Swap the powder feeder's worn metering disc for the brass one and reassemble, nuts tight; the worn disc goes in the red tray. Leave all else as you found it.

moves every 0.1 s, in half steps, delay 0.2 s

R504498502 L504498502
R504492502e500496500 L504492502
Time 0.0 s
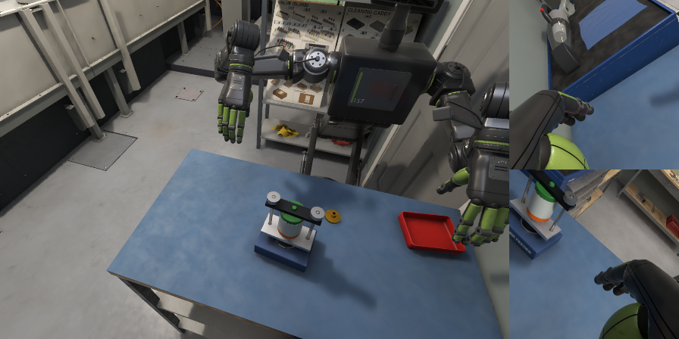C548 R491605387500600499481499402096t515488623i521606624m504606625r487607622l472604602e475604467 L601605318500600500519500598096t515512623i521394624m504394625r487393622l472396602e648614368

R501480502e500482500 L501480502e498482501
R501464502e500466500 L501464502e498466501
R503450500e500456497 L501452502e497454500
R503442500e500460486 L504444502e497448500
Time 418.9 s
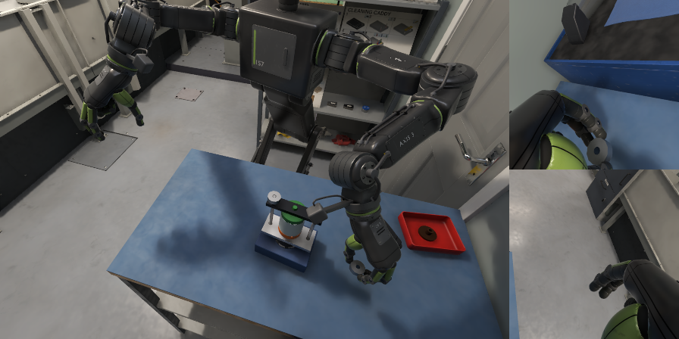C548 R419592366500600501415500447075t515502625i524592626m506591626r490540566l478539559e418556452 L552623300500600500434500575023t515474625i524437626m506436625r490458557l478458552e595562367

L448424559502442499500e421462489
L448426559502444499500e417448497
L449430556502446499500e423442508
L462454544500458500500e436460506
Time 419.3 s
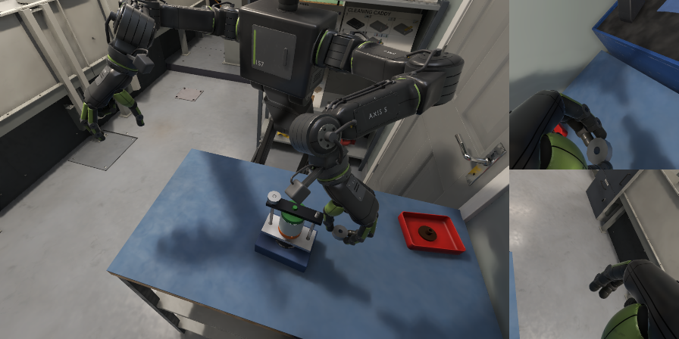C548 R420592366500600501415500447075t515502625i524592626m506591626r490540566l478539559e418556452 L543609311500600500411500546023t515474625i524437626m506436625r490458556l478458551e584556365

L476480529499472498500e458484503
L489494515e476496500
hold
hold
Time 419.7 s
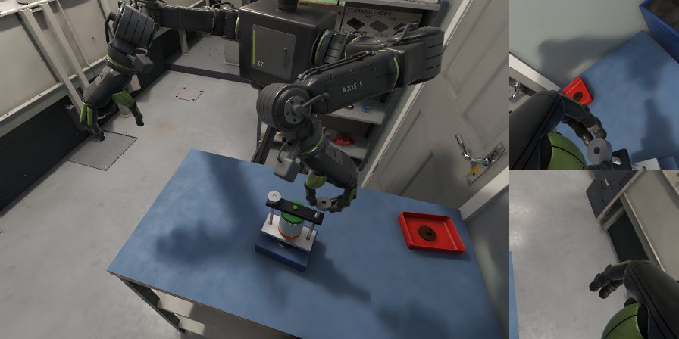C548 R419592366500600500415500447075t515502625i524592626m506591626r490540566l478539559e418556452 L534599320501600500401501516023t515474625i524437626m506436625r490458556l478458551e572547367

L500496503501500502500
hold
L501498504
L501504504
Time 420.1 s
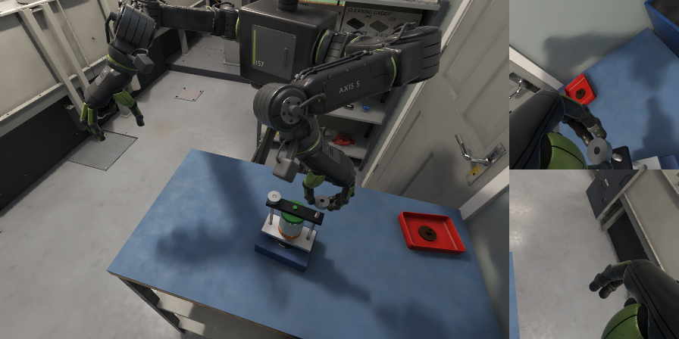C548 R420592366500600500415500447075t515502625i524592626m506591626r490540566l478539559e418556452 L534599320501600500401501515023t515474625i524437626m506436625r490458556l478458551e572547367

L500508503
L500508503
L500508503t500490497i498506498m501504499r500499499
L500508503
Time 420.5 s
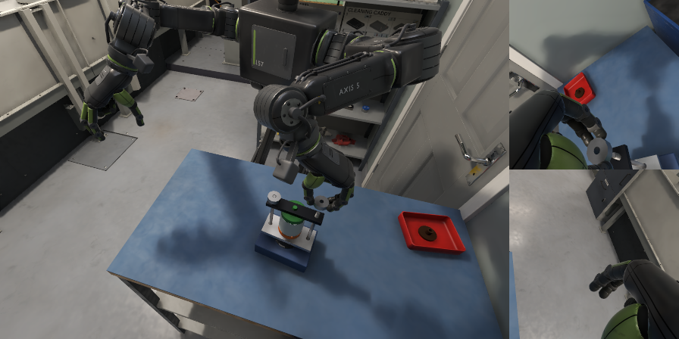C548 R420592366500600500415500447075t515502625i524592626m506591626r490540566l478539559e418556452 L534601320500600501401500515023t515474625i524437626m506436625r490458556l478458551e572547366

L502508503
L502508503
L500508503
L500508503
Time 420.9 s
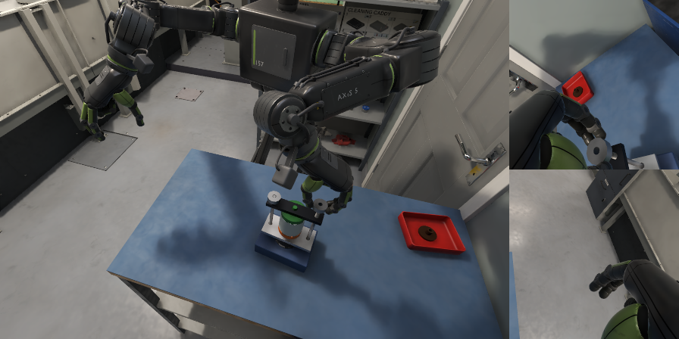C548 R420592366500600500415500447075t515502625i524592626m506591626r490540566l478539559e418556452 L534603320500600501401500515023t515474624i524437625m507436626r490457556l478458551e572549366

L500508503
L500508503
L500508503
L501508504
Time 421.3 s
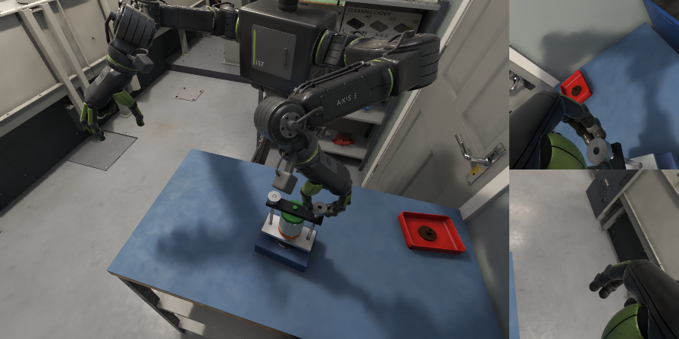C548 R420592366500600500415500447075t515502625i524592626m506591626r490540566l478539559e418556452 L534606320500600501401500515023t514474624i524437625m507436626r490457556l478458551e572550365

L501510504
L500510503t502490498i499506499
L500508503
hold
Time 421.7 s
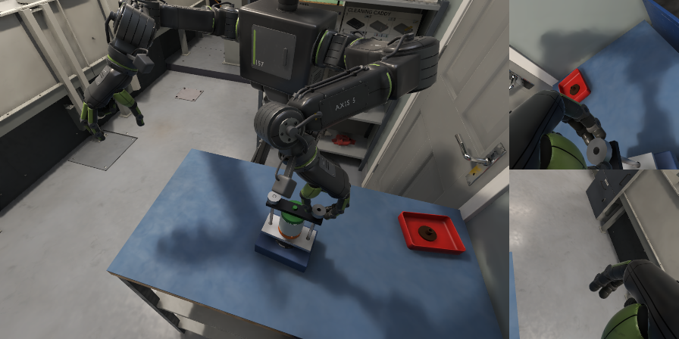C548 R420592366500600500415500447075t515502625i524592626m506591626r490540566l478539559e418556452 L535608320500600501401500515023t514474624i524437625m507436626r490457556l478458551e572551365

L500496503
hold
hold
hold
hold
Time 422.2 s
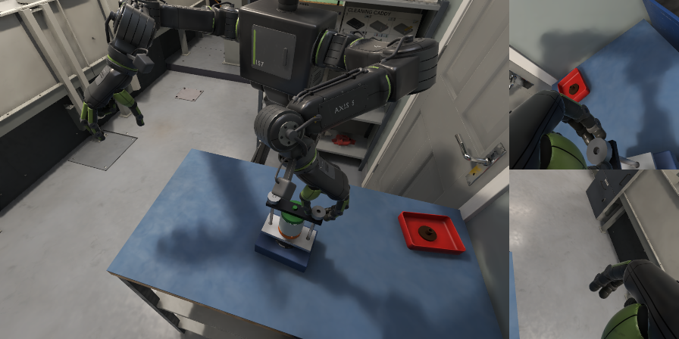C548 R420592366500600500415500447075t515502625i524592626m506591626r490540566l478539559e418556452 L535609320500600501401500515023t515474624i524437626m507436626r490457556l478458551e572551365

hold
L500498503500516500500
L500498503500538500500
L501498502500568500500
L501498502500594500500e571494514
L500498503500606500500
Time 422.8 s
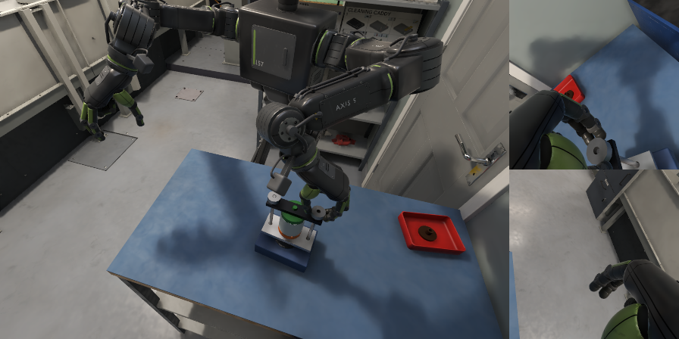C548 R420592366500600500415500447075t515502625i524592626m506591626r490540566l478539559e418556452 L535609320501600501404500529023t515474624i524437626m507436626r490457556l478458551e575551365

L500498503500610500500e594514522
L500500503501610502500
L501500504501610502500e594532532
L501500504500606500500
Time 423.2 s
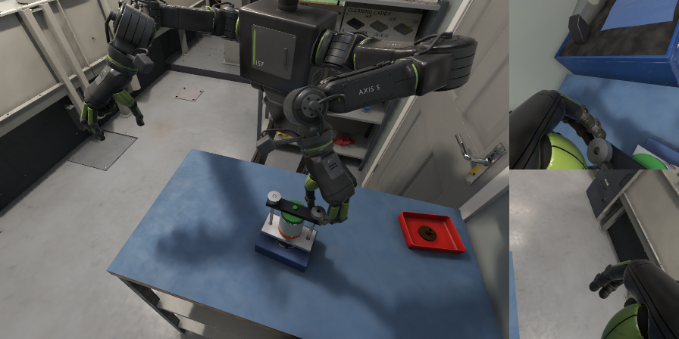C548 R420592366500600500415500447075t515502625i524592626m506591626r490540566l478539559e418556452 L535609320501600500451501587023t516474624i524437626m507436625r490457556l478458551e593552369

L499500506500602500500
L501500504501594502500
L502500506501586502500
L502500506501582502500e516514508
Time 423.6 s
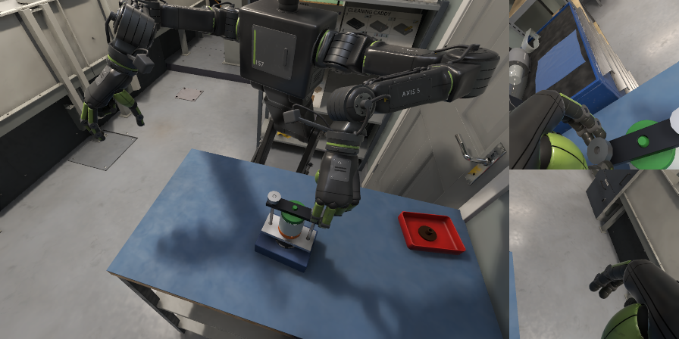C548 R420592366500600500415500447075t515502625i524592626m506591626r490540566l478539559e418556452 L534609320501600499537500593023t516474624i524437626m507436626r490457556l478458551e614561377

L501500504501580502500
L501498504501580502500
L502500506503584500500e474522477
L502500506502590499500e459534466
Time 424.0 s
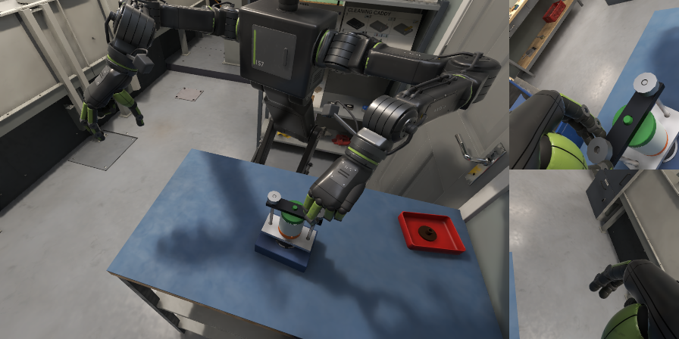C548 R420592366500600500415500447075t515502625i524592626m506591626r490540566l478539559e418556452 L534609320500600498580501560023t516474624i524436626m507436626r490457556l478458551e616563378

L502500506503596500500
L502500506503602500500
L502500506502608499500
L502500506502612499500
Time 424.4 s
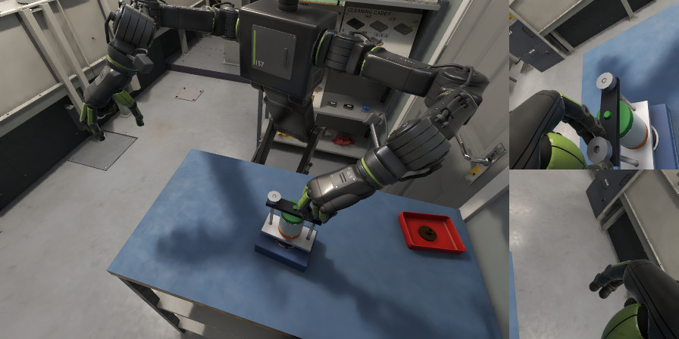C548 R419592366500600500415500447075t515502625i524592626m506591626r490540566l478539559e418556452 L534609320499600498600500498023t516473624i524436626m507435626r490457556l478458551e608568372

L501500504502600499500
L501498504502560499500e417492480
hold
L502498506
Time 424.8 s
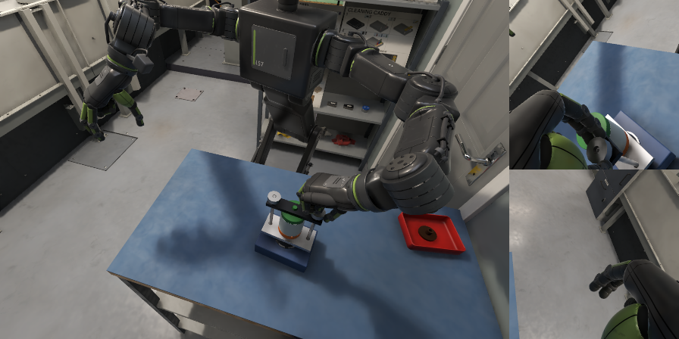C548 R419592366500600500415500447075t515502625i524592626m506591626r490540566l478539559e418556452 L534609320498600500569501427023t516473624i524436626m507435626r490457556l478458551e586569363

Lt499491498m499505498
hold
L501498504502496499500t500494499i500505499m500504499
L502496503500482500500t501498500i500501500m501501500
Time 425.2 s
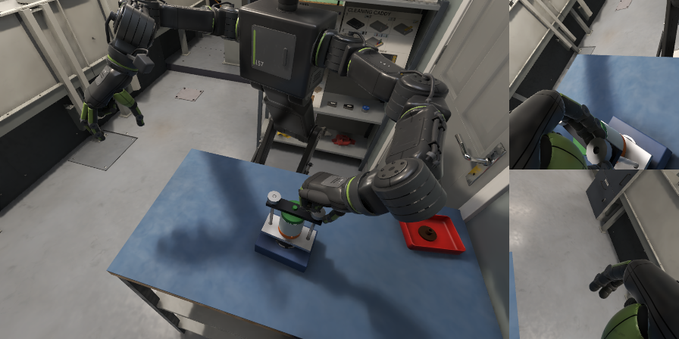C548 R420592366500600500415500447075t515502625i524592626m506591626r490540566l478539559e418556452 L535609320499600500562501421023t515474624i524436626m507435626r490457556l478458551e583568363

L501494502499462498500t501501500i500498500m501498500
L502496503499430498500t501503500i499496500m500497500
L502496503500402500500t501506500i499494500m500494500r500500501e601502536
L502496503498390501500t500507500i499490499m499492499r500501502l500500503
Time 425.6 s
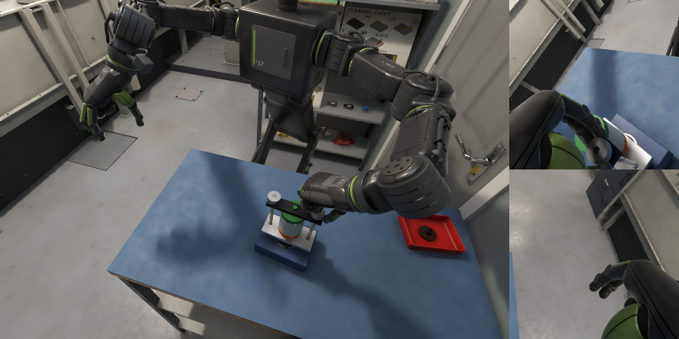C548 R419592366500600500415500447075t515502625i524592626m506591626r490540566l478539559e418556452 L535609320499600500572501431025t514474624i524435626m507434626r490457556l478458551e588568364

L500496503498392501500t500503500i500492499r500502506l500501504
L496494505498400501500i500496499r500501504l500501503
L493494505498408501500t500499500i501501500m500501500r500502506l501502505
L495496503498412501500t500499500r500501505e531494522
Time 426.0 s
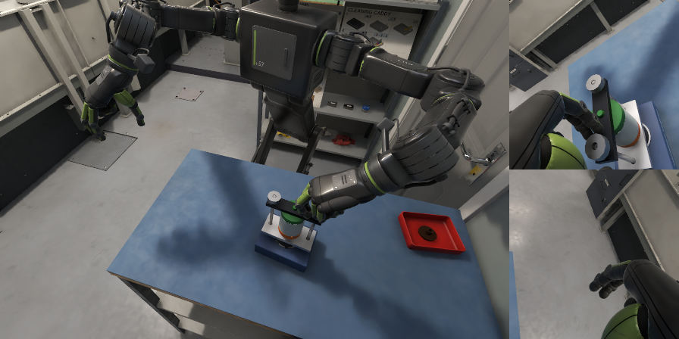C548 R420592366500600500415500447075t515502625i524592626m506591626r490540566l478539559e418556452 L536609320501600500600499500040t515481624i523426626m506426625r490458558l478459553e609569373

L498498504498414501500l500500502
L498496504498416501500l500500502
L498496504498414501500r500500501
L498498501500410500500
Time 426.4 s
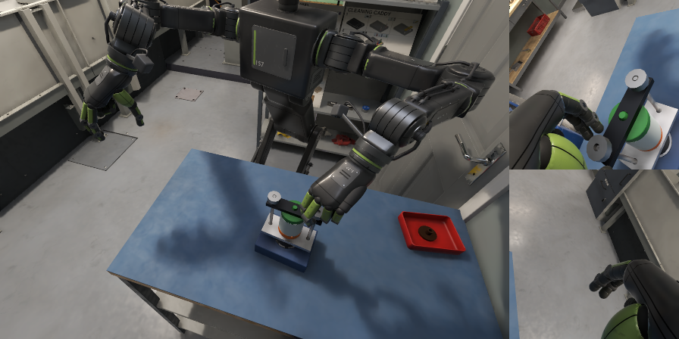C548 R419592366500600500415500447075t515502625i524592626m506591626r490540566l478539559e418556452 L535609320501600499578500562038t515480624i524427626m506427625r490460565l479460558e616568378

L497498502500404500500e453472472
L497498502499396498500
L498494501499392498500
L498498501500390497500e404472460
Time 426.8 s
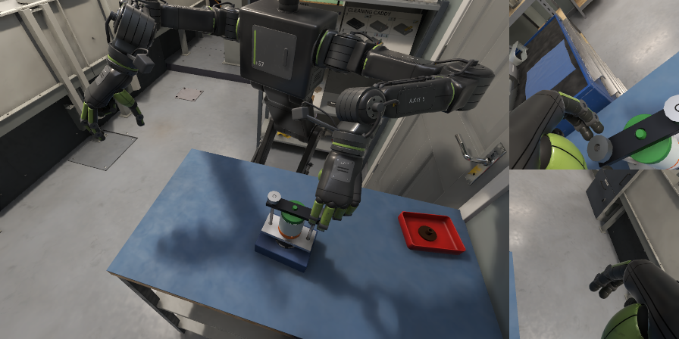C548 R420592366500600500415500447075t515502625i524592626m506591626r490540566l478539559e418556452 L535609320500600500522500598038t515479624i524427626m506427625r490460566l479460559e611565375

L498496501500390497500
L498496504500390497500e397476472
L499498506502390499500e395462483
L501498504502390499500e395458493
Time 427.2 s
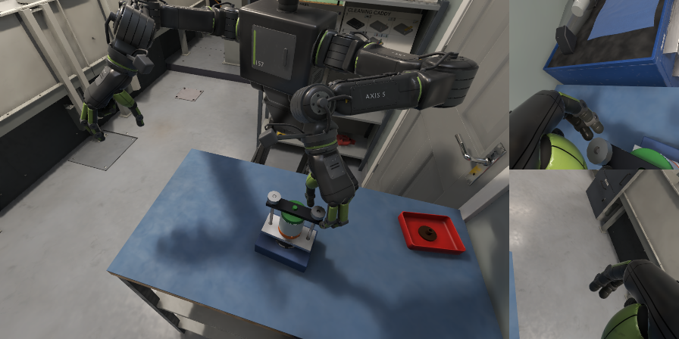C548 R419592366500600501415500447075t515502625i524592626m506591626r490540566l478539559e418556452 L534609319500600500444501583038t515479624i524427626m506427625r490460566l479460559e593559367

L500494503499418498500
L498494504499464498500
hold
hold
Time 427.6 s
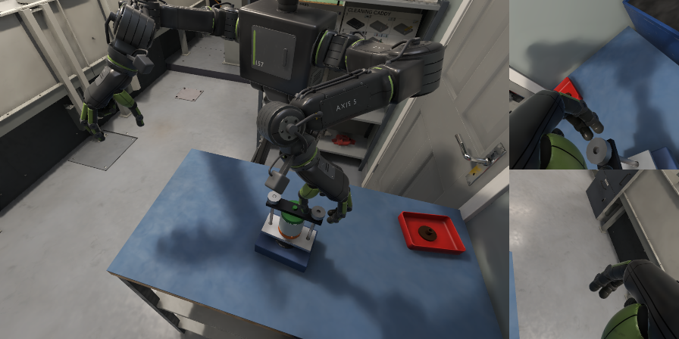C548 R419592366500600501415500447075t515502625i524592626m506591626r490540566l478539559e418556452 L534609320501600500403501522038t515479624i524427626m506427625r490460566l479460559e574553365

hold
L500498503500500500500
Lt500495500i500506500m500505500
hold
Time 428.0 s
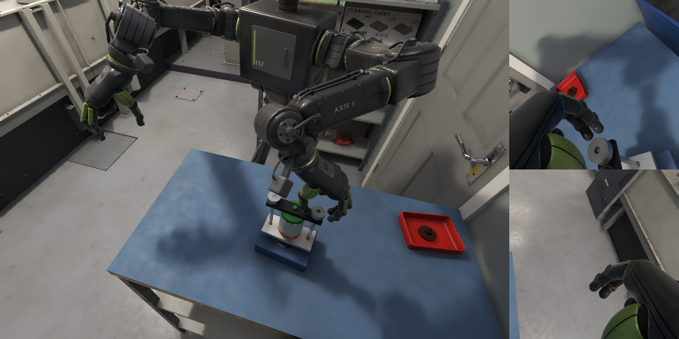C548 R420592366500600500415500447075t515502625i524592626m506591626r490540566l478539559e418556452 L535609320501600501402501519038t515479624i524427626m506427625r490460566l479460559e573553365

Li500506500m500505500
Lt500496500i500504500m500505500
L501496504500504500500t500499500i500502500m500501500
L501496504500518500500t501484495i499509497m500507497r500500499l500500499
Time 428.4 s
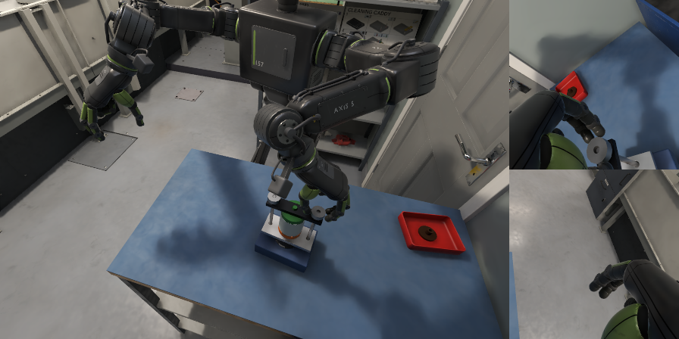C548 R420592366500600500415500447075t515502625i524592626m506591626r490540566l478539559e418556452 L534609320501600501402501519028t515475624i524433626m506432625r490460566l479460559e573553365

L501498504500540500500t503466487i497518494m499515493r500500497l500500497e523490505
L502498503500570500500t505459481i497521492m499519491l501500497
L502496503500596500500t504463483m499517492r500500497
L502496503501606502500t503464484m500516493r500500497l501499498e590504520
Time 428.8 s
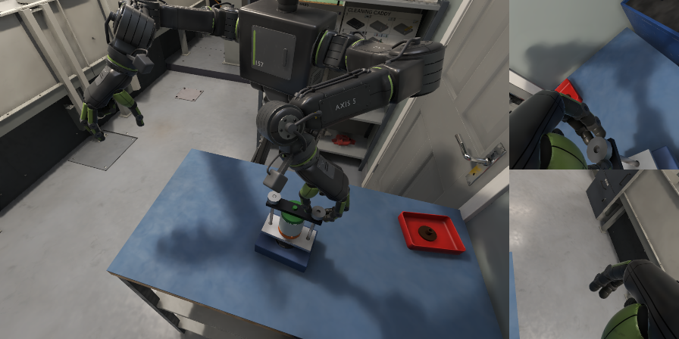C548 R419592366500600501415500447075t515502625i524592626m506591626r490540566l478539559e418556452 L534609320501600501406501534022t516472624i524435625m506435624r490460565l478460558e576552365

L502496503501608502500t502469488i497516495m500514495l500500498
L502498503498610501500t501477492i497512496m500510497r500500497l500500498
L502498503498610501500t500483495i497509498m500507498r500500497l500500498e592534533
L502498503501604502500t499488497i498507498m500505498l500499498
